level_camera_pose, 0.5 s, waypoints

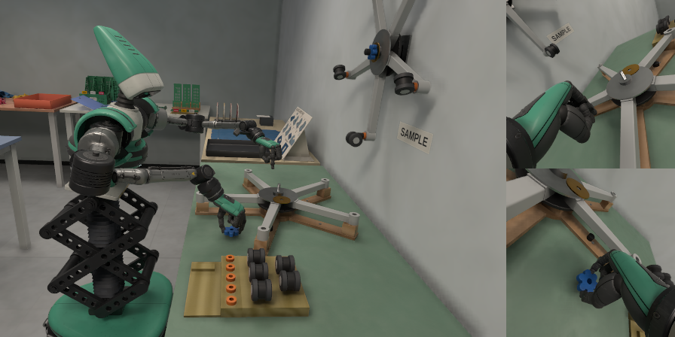R -38 564 1051, 0 100 0, 100 0 0, 23, tips 16 20 124, 15 71 125, 7 45 62, -10 43 55, -22 41 51. L 109 445 1409, 25 93 -28, -72 37 59, 0, tips 21 -44 80, 18 -48 125, 6 -44 74, -10 -40 66, -22 -39 60. Base. Camera 590, 2 31 95, 100 -6 0
R491641513500600500600500500023t500500500i500500500m500500500r500500500l500500500 L527611602525593472428537559000t500500500i500500500m500500500r500500500l500500500 B500500500

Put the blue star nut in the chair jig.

R491643513500600500600500500008t501512498i501487497 Lt499499500m501500500l500501500
